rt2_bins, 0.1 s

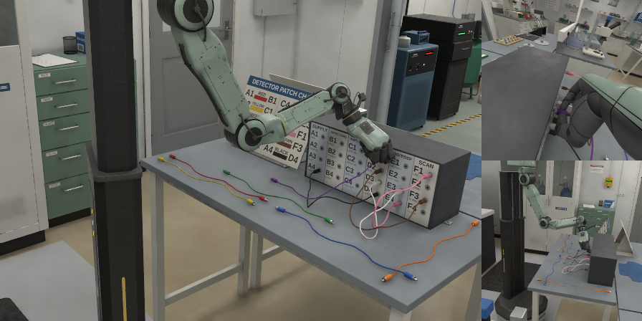R 731 20 171, 36 12 -93, 31 -95 -1, 0, tips 20 42 128, 24 67 131, 8 54 76, -13 51 67. Base. Camera -265 -1411 831, 32 87 -37, 95 -32 4

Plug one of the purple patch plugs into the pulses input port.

0 129 129 128 128 128 128 254 128 128 128 128 128 128 128 128 128 128 128 128 128 128 128
